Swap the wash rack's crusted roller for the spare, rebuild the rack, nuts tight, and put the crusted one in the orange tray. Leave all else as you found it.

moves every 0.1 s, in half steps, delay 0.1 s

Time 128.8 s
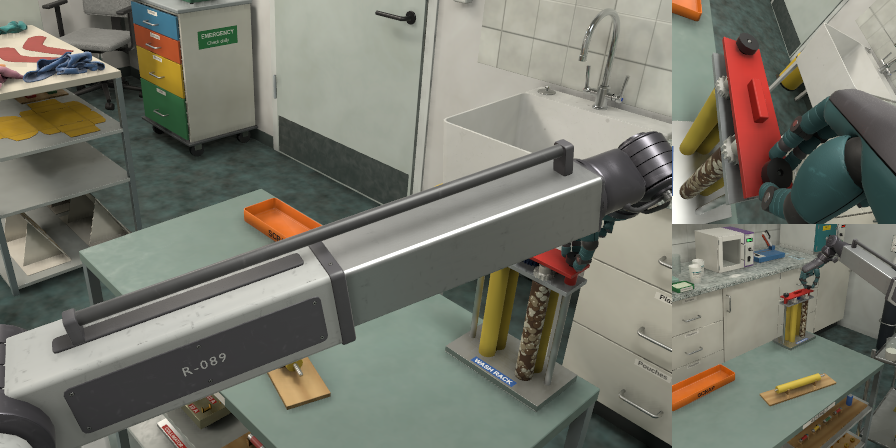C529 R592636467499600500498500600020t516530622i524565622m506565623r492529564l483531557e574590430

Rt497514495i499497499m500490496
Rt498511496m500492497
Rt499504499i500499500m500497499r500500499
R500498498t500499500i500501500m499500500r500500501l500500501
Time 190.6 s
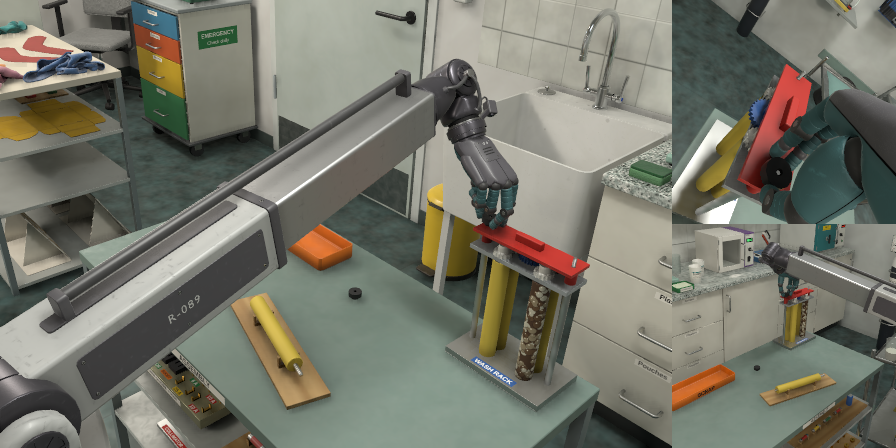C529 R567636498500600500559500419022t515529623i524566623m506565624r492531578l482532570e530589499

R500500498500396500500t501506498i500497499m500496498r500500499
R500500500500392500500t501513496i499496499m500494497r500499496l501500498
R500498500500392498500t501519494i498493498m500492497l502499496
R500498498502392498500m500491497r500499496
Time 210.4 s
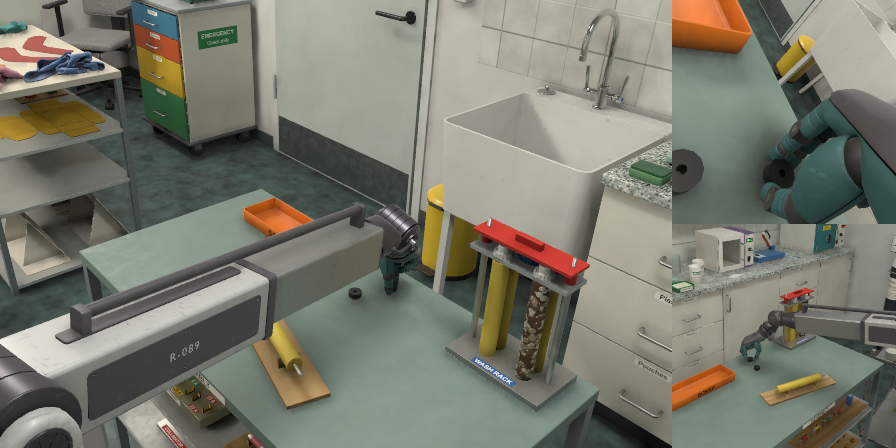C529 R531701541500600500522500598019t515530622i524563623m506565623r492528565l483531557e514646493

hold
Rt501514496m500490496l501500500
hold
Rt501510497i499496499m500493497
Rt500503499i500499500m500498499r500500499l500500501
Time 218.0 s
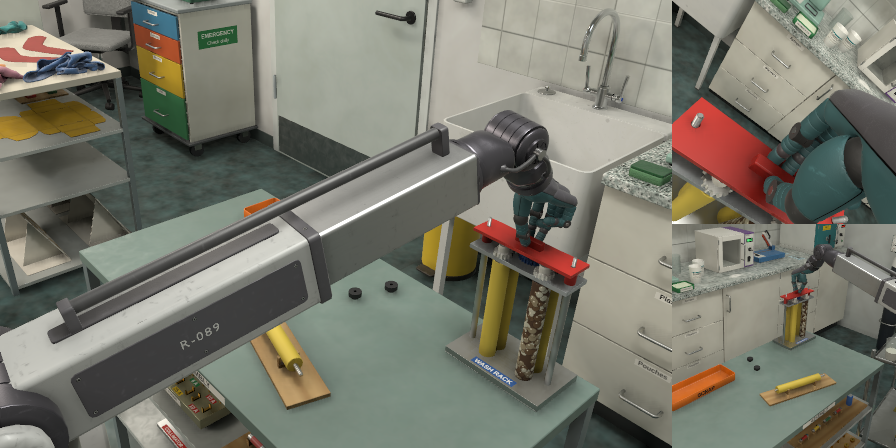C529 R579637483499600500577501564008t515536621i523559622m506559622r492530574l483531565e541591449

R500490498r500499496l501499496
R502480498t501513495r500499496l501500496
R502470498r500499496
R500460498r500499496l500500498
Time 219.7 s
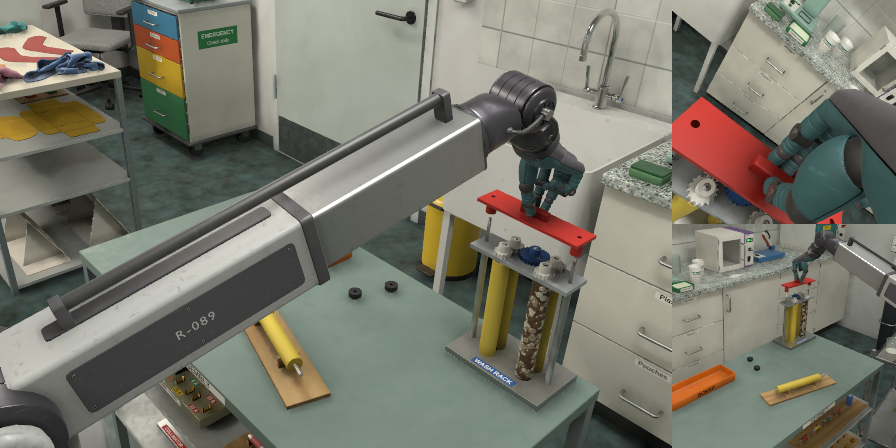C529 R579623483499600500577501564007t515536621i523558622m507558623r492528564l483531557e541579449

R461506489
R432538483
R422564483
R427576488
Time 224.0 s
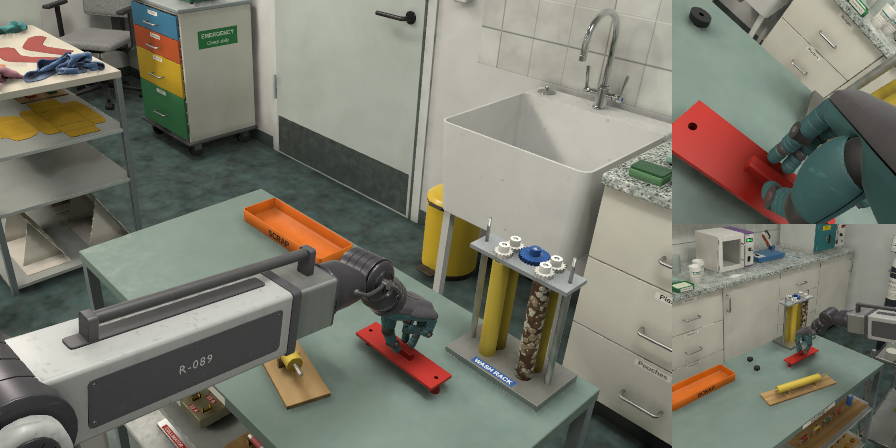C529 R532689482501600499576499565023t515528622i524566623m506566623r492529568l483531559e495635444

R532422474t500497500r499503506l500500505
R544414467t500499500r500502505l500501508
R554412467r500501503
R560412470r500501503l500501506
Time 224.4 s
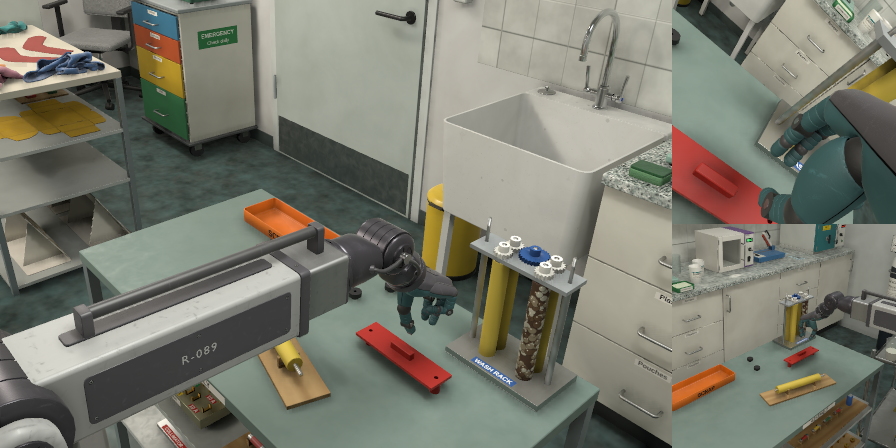C529 R540671475501600500576499565030t515525622i524570623m506570623r492531575l482531567e502620439

R564414478r500500502l500501502
R567416484500502500500r500500502l500501502
R572416491l500501502
R574420498
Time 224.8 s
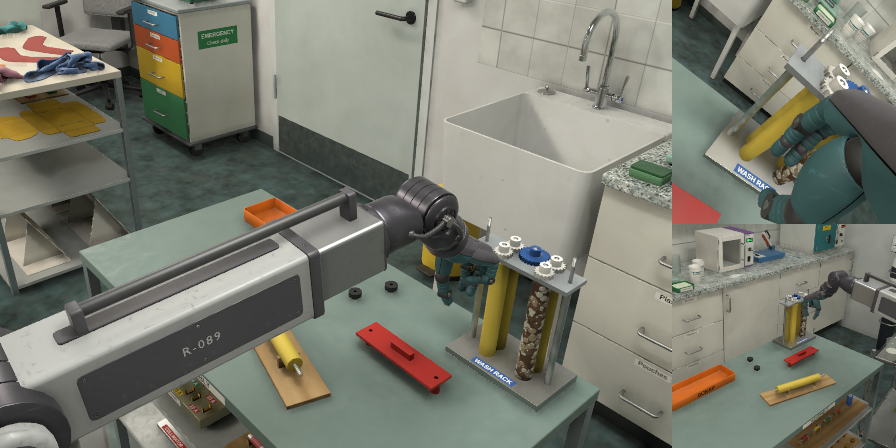C529 R554653472501600500577499564030t515525622i524570623m506570623r491531578l482532570e514605437

R578424509l500500501
R582430520
R585438533
R583450543502500500500
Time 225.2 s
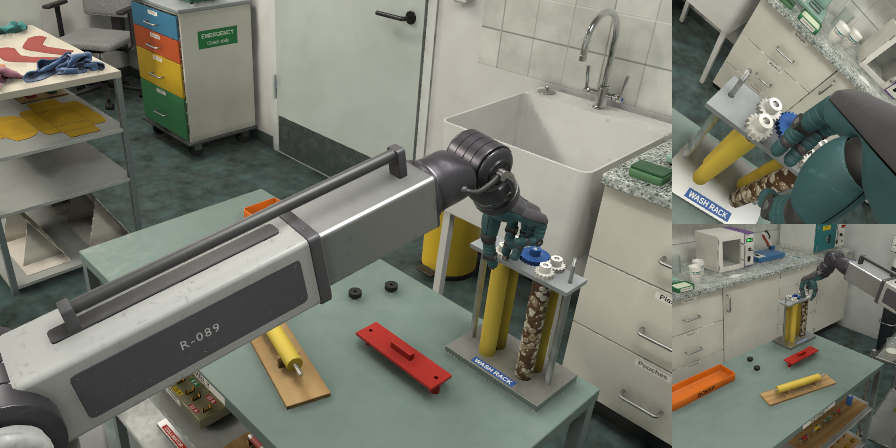C529 R571638475501600500577500564030t515525622i524570623m506570623r491531578l482532570e531592442

R572472547
R555492545502502500500
R531506527
R512510509
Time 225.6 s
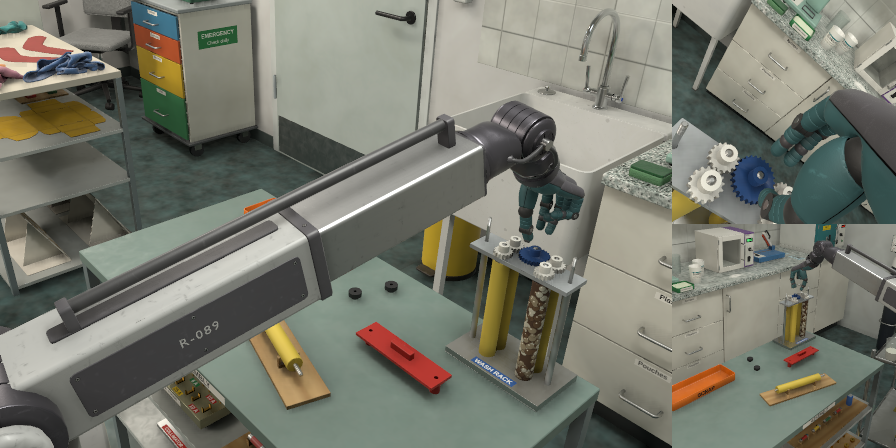C529 R583634484500600500577500564030t515525622i524570623m506570623r491531578l482532570e544589450

hold
R498502498500500500500
hold
hold
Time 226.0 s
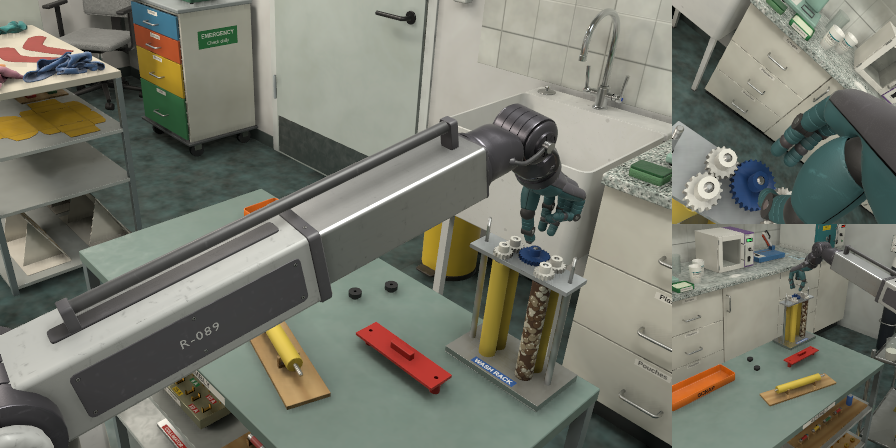C529 R583635484500600500577500563030t515525622i524570623m506570623r491531578l482532570e543589450

R502500498
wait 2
R502506498
R502512498
R502522500
R500528500
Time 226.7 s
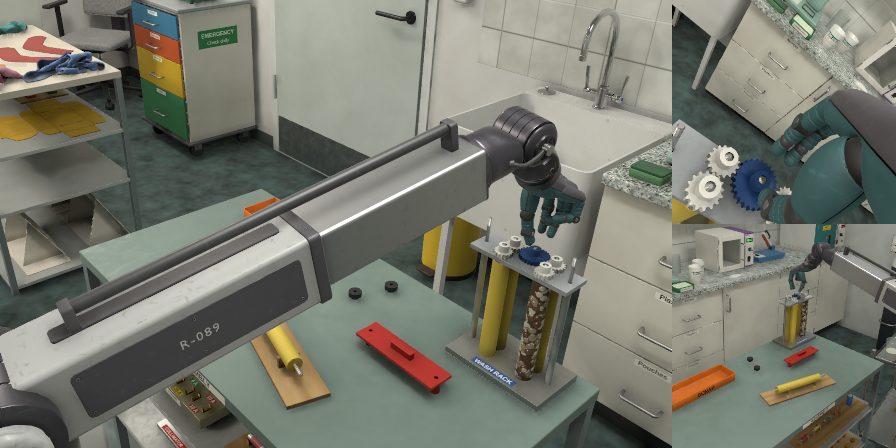C529 R583637484500600500577500563030t515525622i524570623m506570623r491531578l482532570e544592450

R500526500
R502520498
R502512498
R502508498
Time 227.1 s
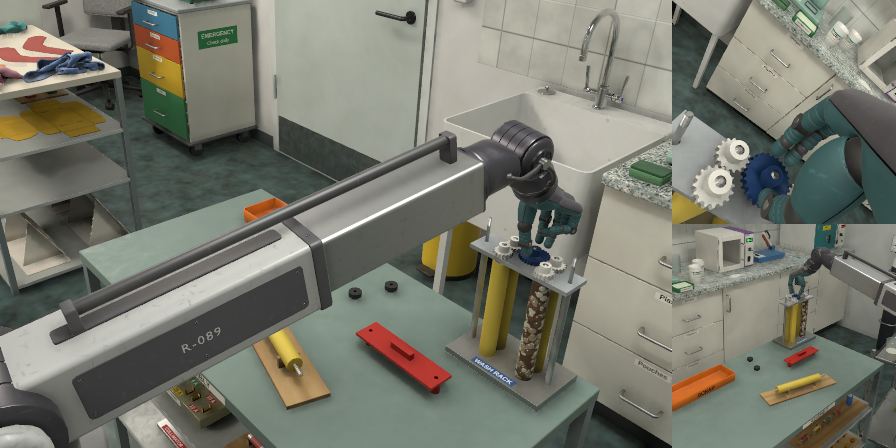C529 R583642484500600500577500563030t515525622i524570623m506570623r491531578l482532570e543596450

hold
hold
hold
Rt500503500i500498500m500496500
Rt500505500i500496500m500494500
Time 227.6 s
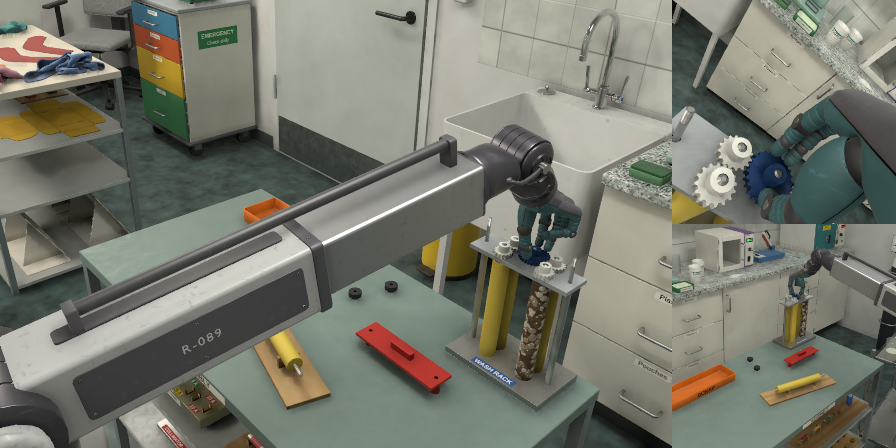C529 R583643484500600500577500563029t515525622i524570623m506569623r491531578l482532570e544596450

Rm500494500
Rt500504500i500496500m500494499
Rt500504500i500496500m500494500
Rt500504500i500496500m500495500
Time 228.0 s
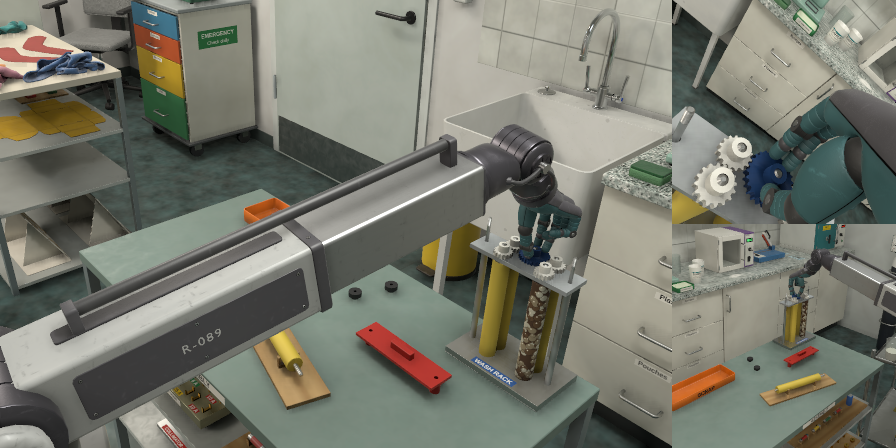C529 R583643484500600500577500563019t515530622i524565623m506563623r491531578l482532570e544596450

Rt500504500i500496499m500495500
Rt500499500i500496499m500500499
hold
Ri500499500
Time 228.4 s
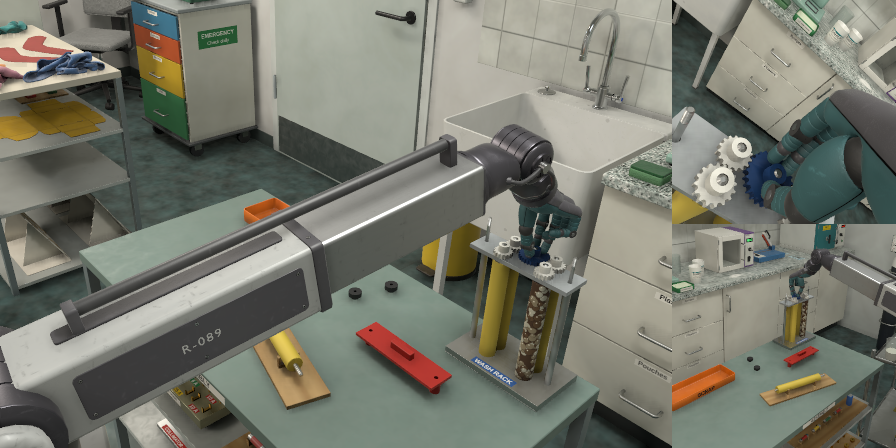C529 R583643484500600500577500563014t515531622i524560622m507560623r491531578l482532570e544596450

hold
Rm500501500
hold
Ri500499500
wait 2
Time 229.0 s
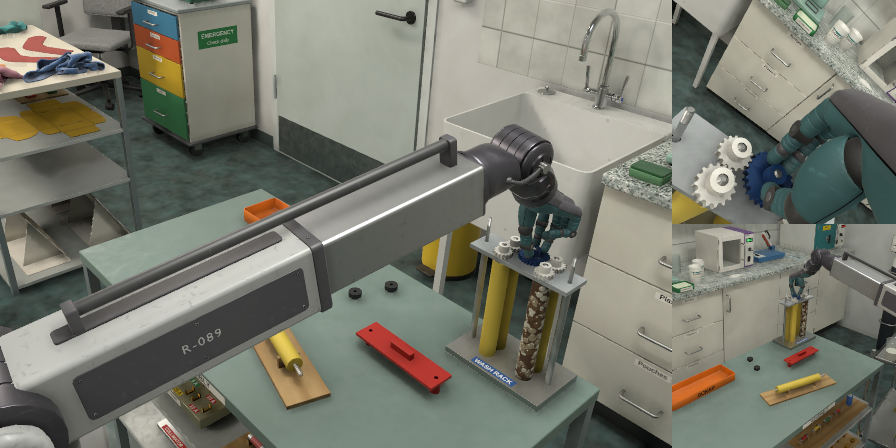C529 R583643484500600500577500563015t515531622i524560622m507561622r491531578l482532570e544596450

Ri500497499
Ri500495499
Rt500502500i499500500
Rt501507498i499499500m500498499r500499498l501500499
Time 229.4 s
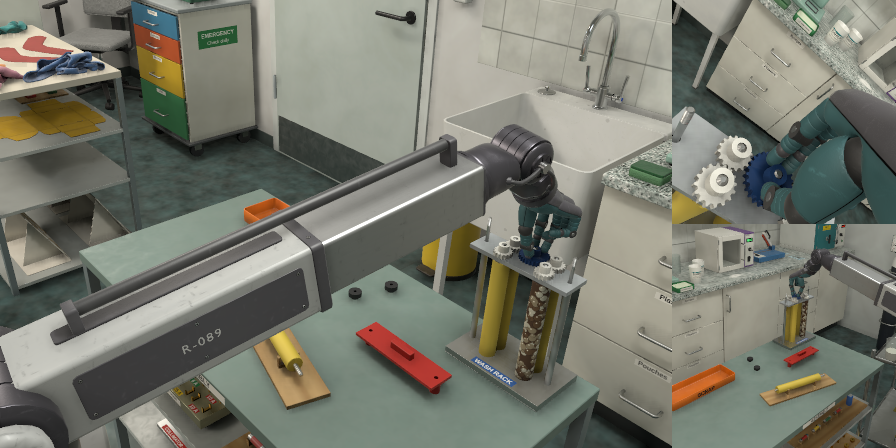C529 R583643484500600500577500563014t515531622i524558622m507561622r491531578l482532570e544596451

Rt501508498i499498500r500499496l501499496
Rl502499496
Rt500507498i500496499m499496499r500499496l502499496
R500494498t500508498i499495499m499495499r500499496l502500496
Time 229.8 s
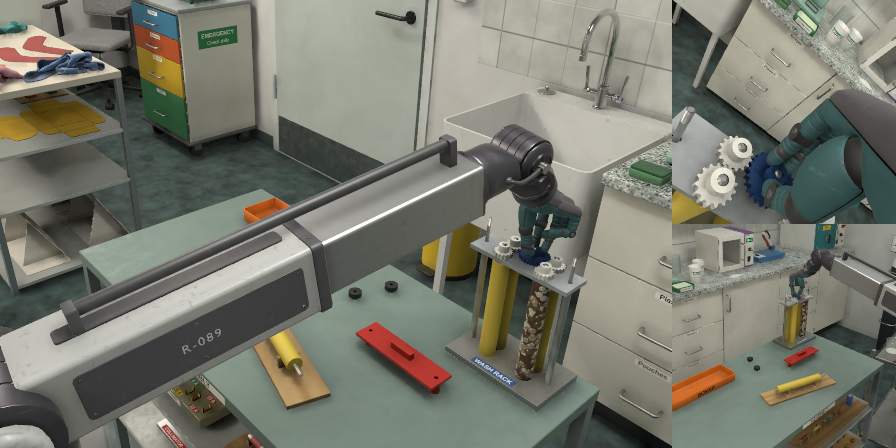C529 R583643484500600500577500563011t515533621i523558622m507561622r492530575l483531567e544596450

R500486498t501509497r500499496l501499496
R500474498t501510497i499494498m500494498r500499496l501499496
R502466498t501511497r500499496l500499496
R502468498r500499496
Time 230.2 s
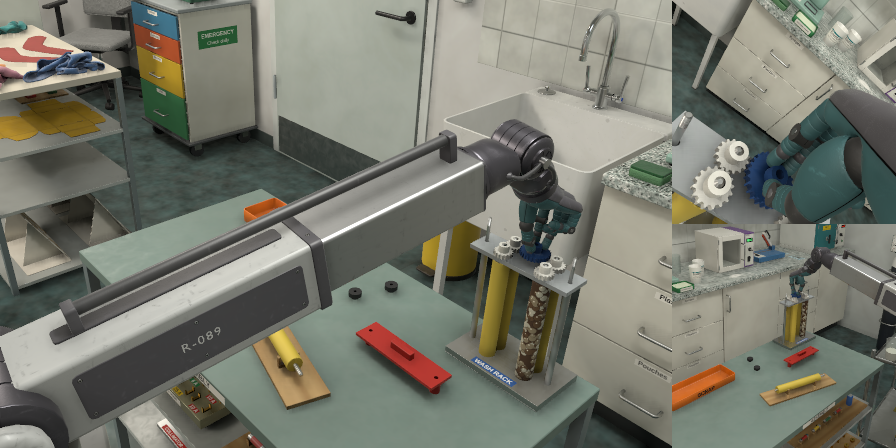C529 R583639484500600500577500563010t515534622i523557622m506560623r492529571l484530561e543592450

R500480498t501510497r500499496l500500498
R500490498r500499496l500501498
hold
hold
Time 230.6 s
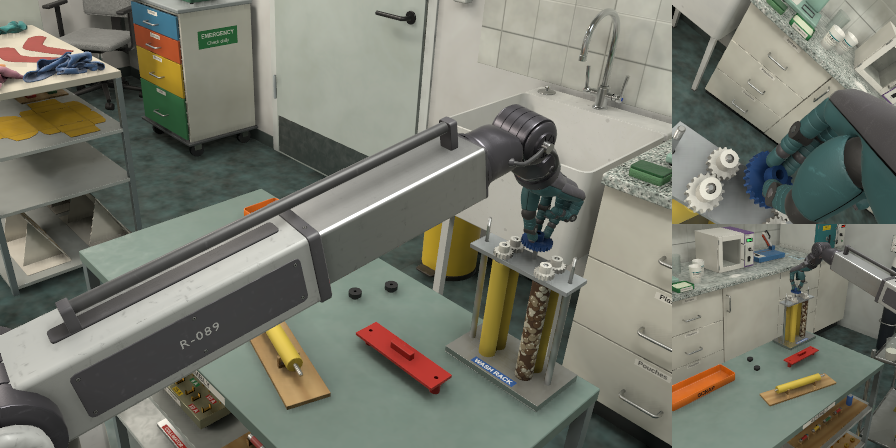C529 R583635484500600500577500563010t515534622i524557622m506560623r492528567l483531558e543589451

Ri499496499r500500497
hold
R500490498498500498500
R492482498
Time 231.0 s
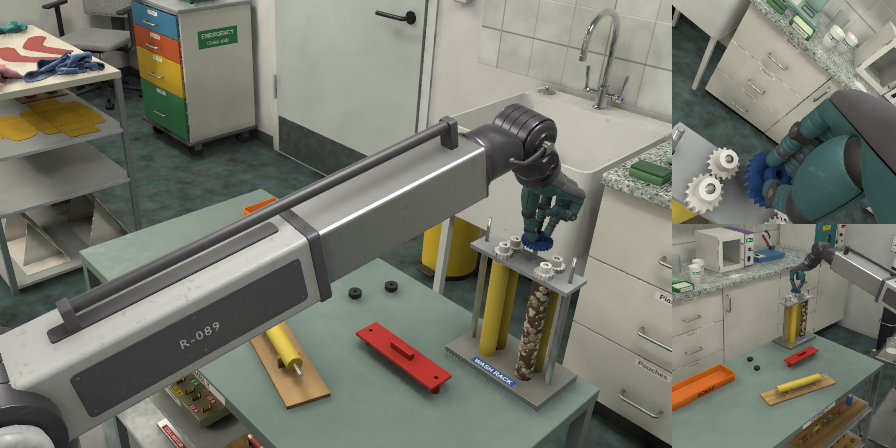C529 R583635484501600500577500563010t515534622i524557622m506560623r492528565l483531557e543589451

R458476497497500497500
R421478497493500496500
R402498501
R399522510496500499500t502512496i499494499r500501498l501500500
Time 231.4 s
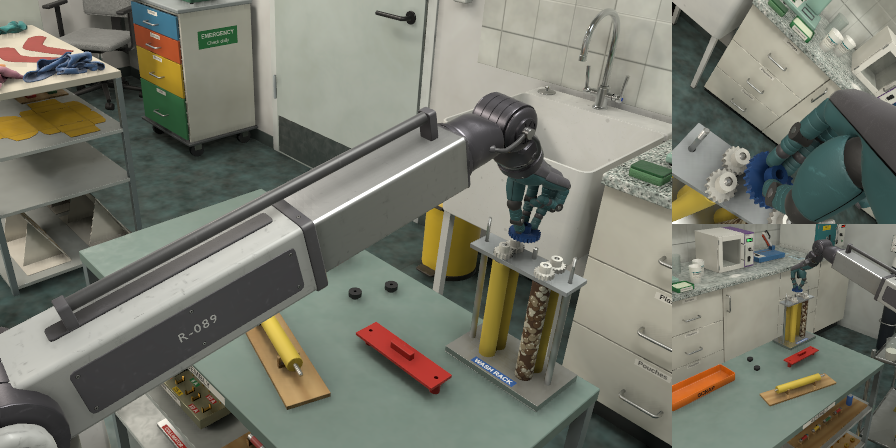C529 R571631484503600497577500563010t515534622i524557622m506560623r492528565l483531557e529586452

R402542517t502514495m500493497
R409552521498498500500t502515495i499493498m500492497
R417560524
R420566527t502515494
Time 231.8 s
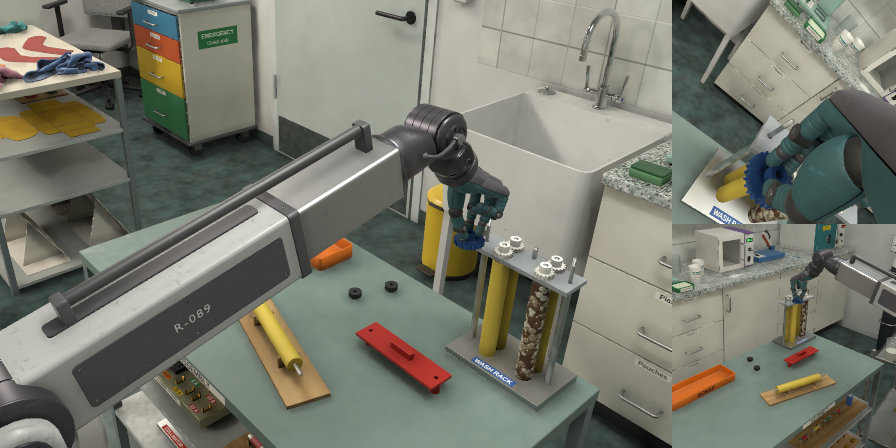C529 R549642490504600495577500564009t515534622i524557622m507560623r492528564l483531556e510596455

R426570529
R429574531
R431576534
R435578533
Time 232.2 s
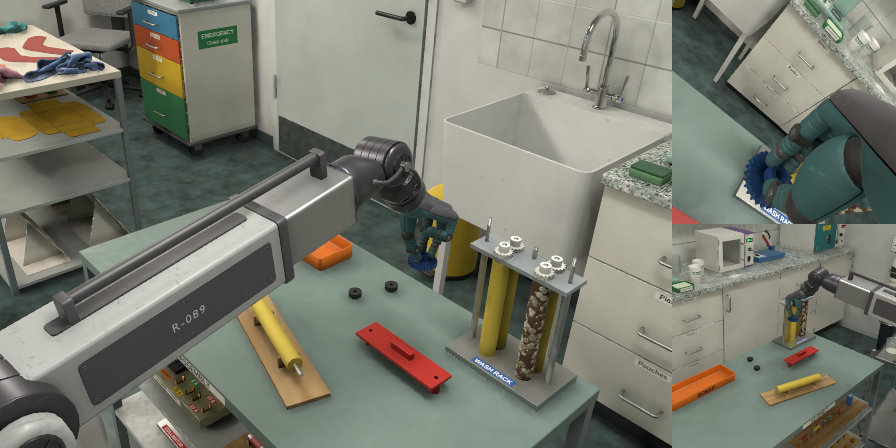C529 R535656496504600495577500564009t515534622i524557622m507560623r492528564l483531556e496609460

R439580534498500500500
R441582536
R445584537
R447586537
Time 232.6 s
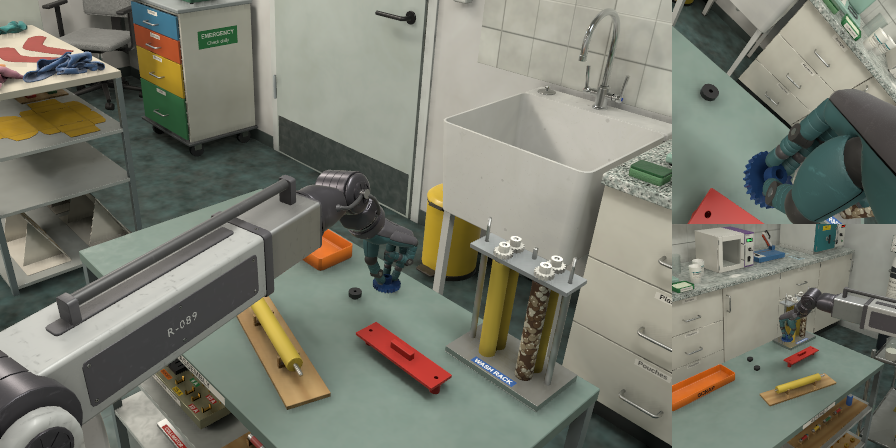C529 R521673504505600493577501564009t515534622i524557622m507560623r492528564l483531556e485624467

R450586538
R455584537
R470570526
R485550513
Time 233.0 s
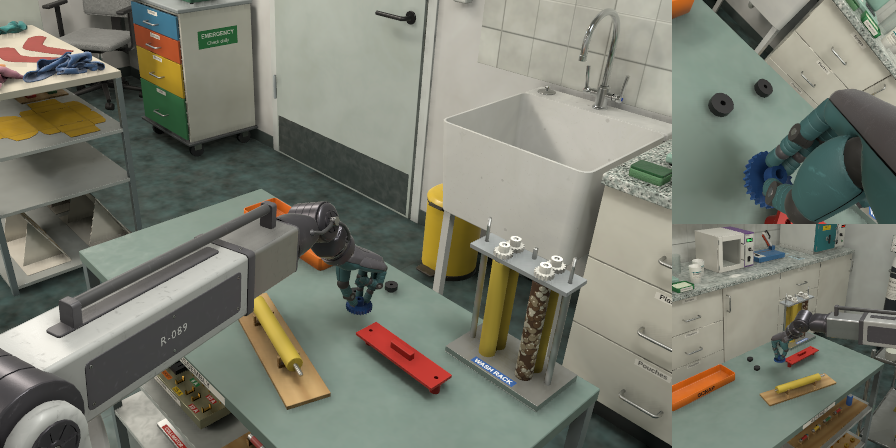C529 R511692512505600493577501564009t515534622i524557622m507560623r492528564l483531556e477638474

R495530503
R500516500t502510497i498496499m499493497
hold
hold
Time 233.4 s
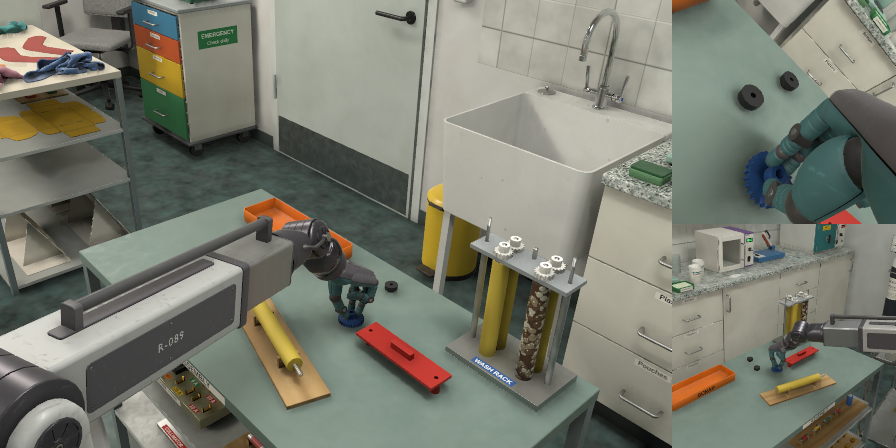C529 R510698513505600494577501564009t515534622i524557622m506560623r492528564l483531556e477642475

Rt502511496m500494497
hold
R502500498
R502502498
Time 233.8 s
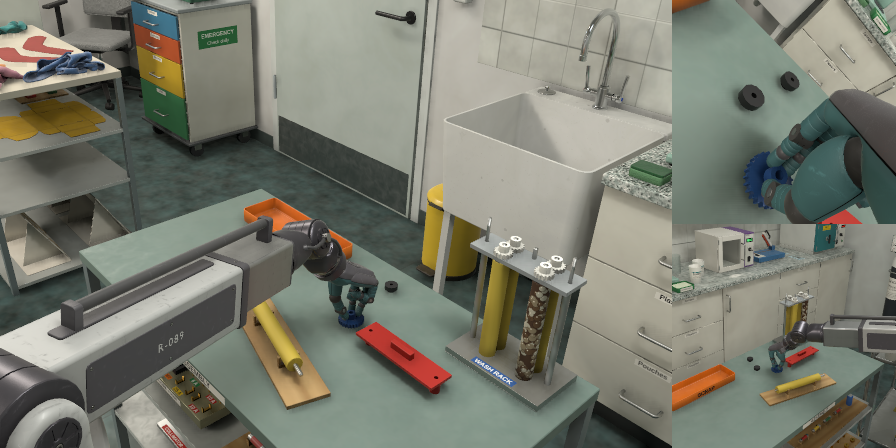C529 R510698513505600494577501564010t516533622i523557622m507559622r492528564l483531556e477642475

R502504498
R502506498
R502508498
R502510498
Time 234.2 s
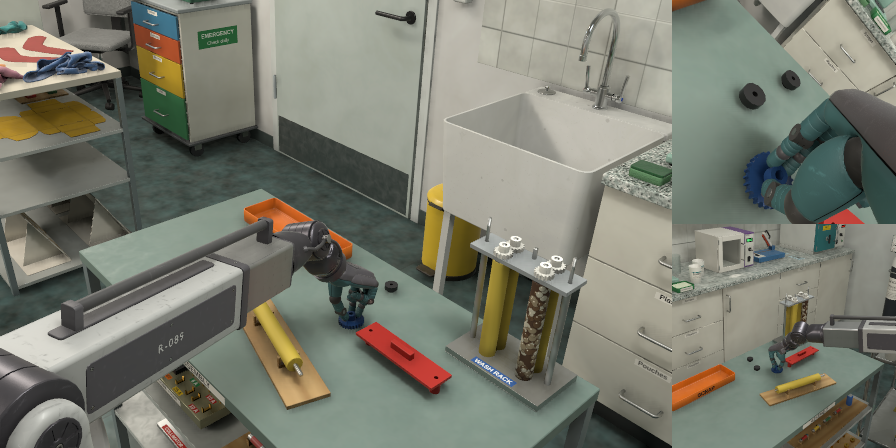C529 R510699513505600494577501564010t516533622i523557622m507559622r492528564l483531556e477643475

R502512498
R502500498t501512496
hold
hold
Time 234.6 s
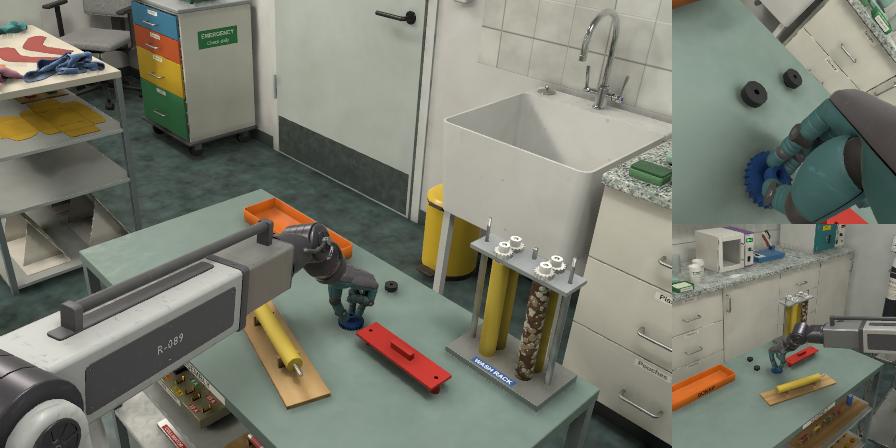C529 R510699513504600494577501564010t515534622i523557622m507560622r492528564l483531556e477643475

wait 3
Rt501508497i500497499m499496498
Rt500502500i500499500m500499500r500500499
Rt500499500i500501500m500501500r500500501
Rr499500500
Rt500499499i500501500m500501499r500500499
R502498500t500499500i500501501m500501500r500500499
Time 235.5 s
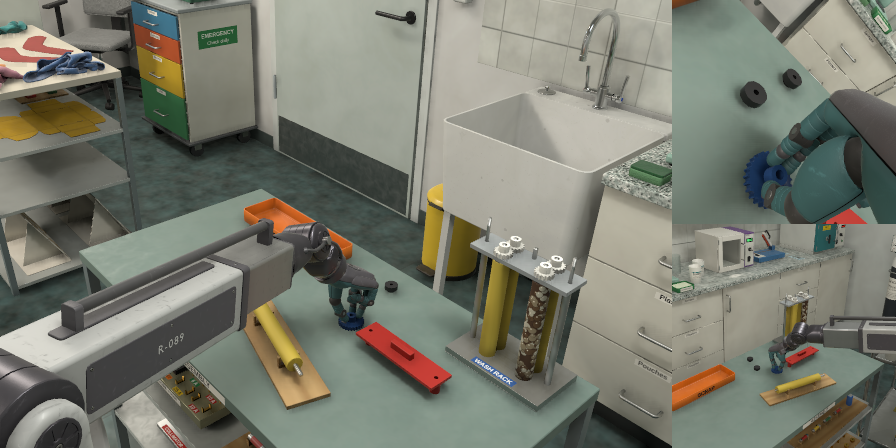C529 R510699513504600494577501564013t515532622i523559622m507561622r492528565l484531557e477643475

R502490498t500496500i500504501m500504500
R502480498t500493500i500510501m500507500r500500503l500499504
R505460495t500491500i500513500m500510500r499500503l499500508
R511442488502500502500t500490500i500513500m500512500r499502509l499500506
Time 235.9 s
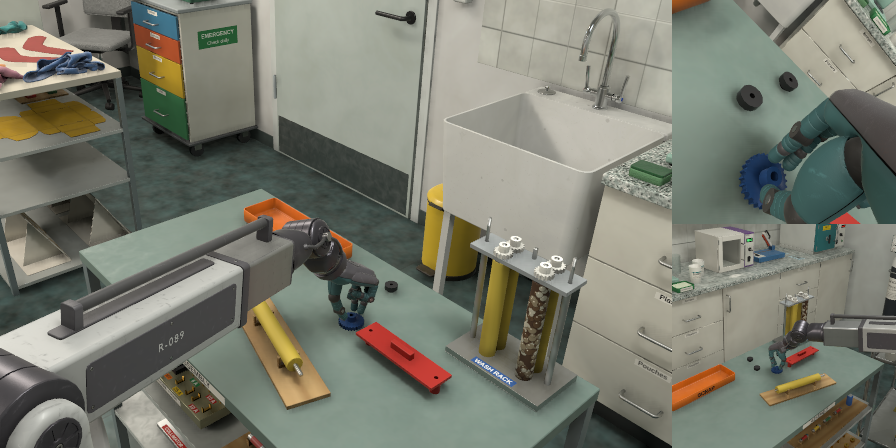C529 R510693513504600494577501564030t515524622i523569623m507570622r492528568l483530561e477639474

R525426473503500505500t500489500i500512499m500512500r499501506l499502509
R540414460t500489500i500512500m500512500r500501505
R549412454503500503500t500488500i500511500m500511500r500501503l500501506
R552414452t500488500i500511500m500511500r500501503
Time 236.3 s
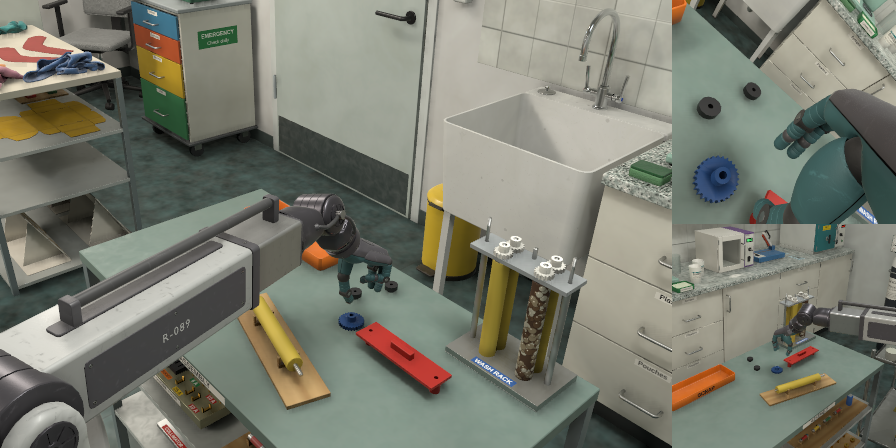C529 R517677505502600496577501564055t515512622i523582623m507583622r492530575l482532568e483625466

R556416453i500509499m500508500l500501502
R559418454500502502500r499501502l500501502
R565420455502502502500i500502500
R569422456
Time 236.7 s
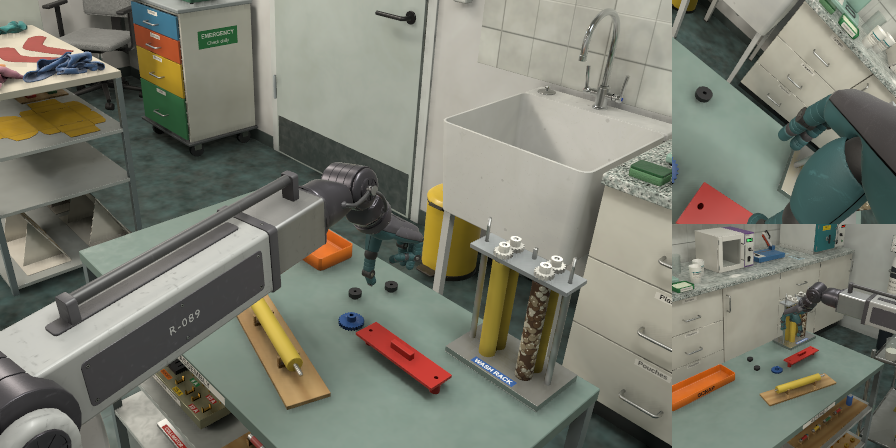C529 R529659496501600497577501563072t515504622i523591622m507591622r491531578l481532570e493610458

R573426459
R577428460500500500500
R582434463
R587438466
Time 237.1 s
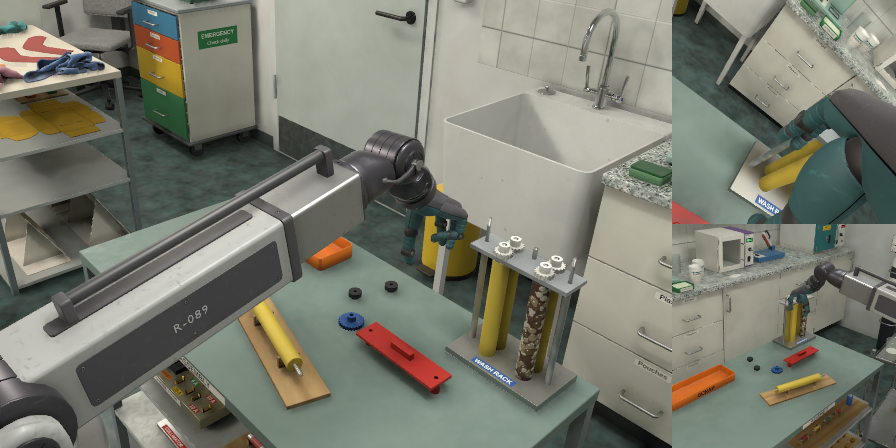C529 R544644487500600498577501564072t515504622i523591623m507591622r491531579l481532571e507597451

R594446472502500500500
R599458477
R605476487502500502500
R606494495
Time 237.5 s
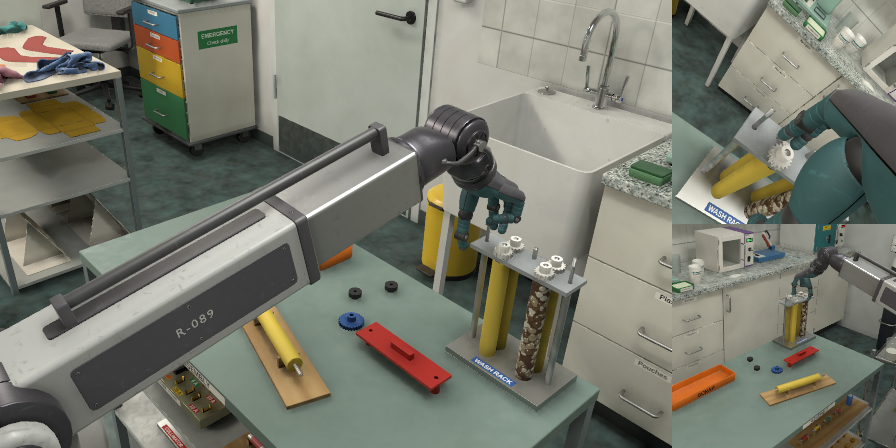C529 R568635482498600499577502564072t515504622i523591623m507591622r491531579l481532571e527589448

R592518502
R568538507
R536536504
R510522500502502498500
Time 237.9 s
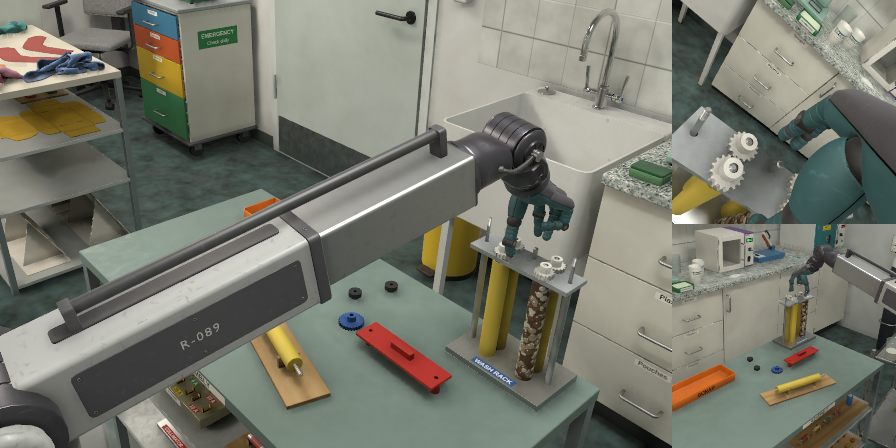C529 R580641483498600499577502564072t515504622i523591623m507591622r491531579l481532571e541593449

hold
R500502500
hold
hold
hold
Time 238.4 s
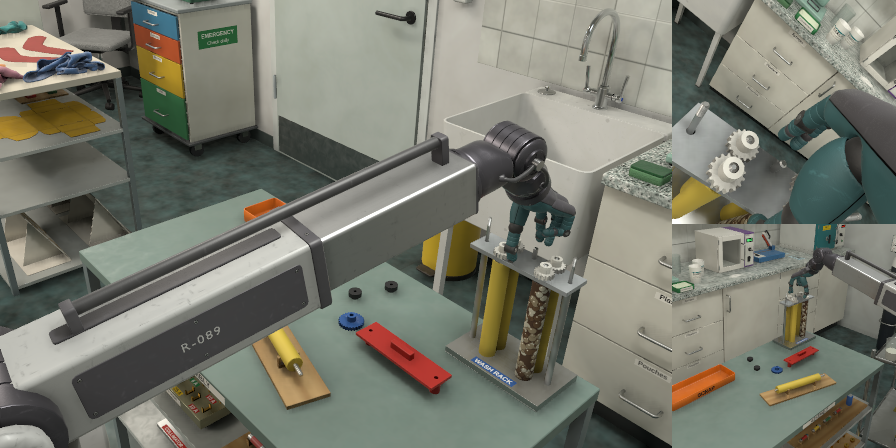C529 R580642483499600500577501563072t515504622i523591623m507591622r491531579l481532571e541595449

R500506498
R500512498
R500522498
R502528498
R502526498
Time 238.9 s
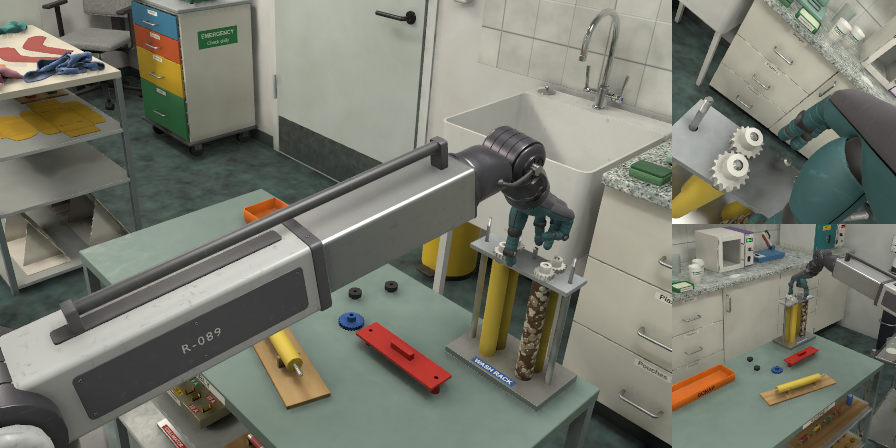C529 R579645483499600500577501563072t515504622i523591623m507591622r491531579l481532571e540598449

R500520498
R500514498
hold
R502504498
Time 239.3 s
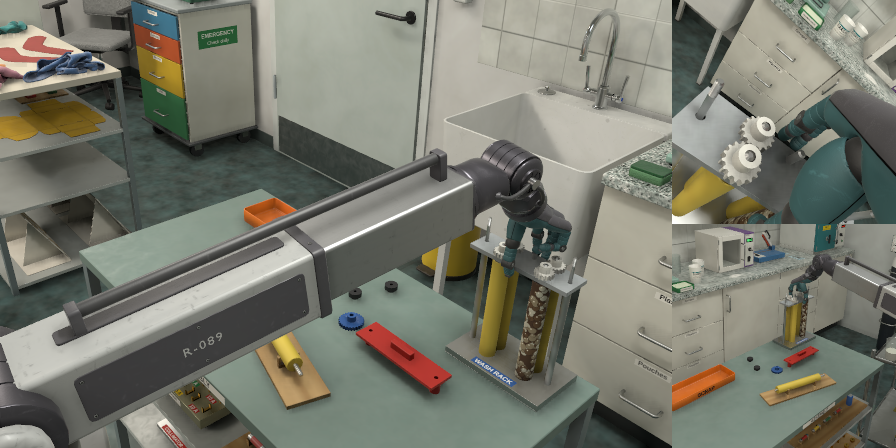C529 R579649483499600500577501563072t515504622i523591623m507591622r491531579l481532571e540601449

hold
hold
hold
Rt500503500i500497500m500496500
Rt500504500i500495500m500494500
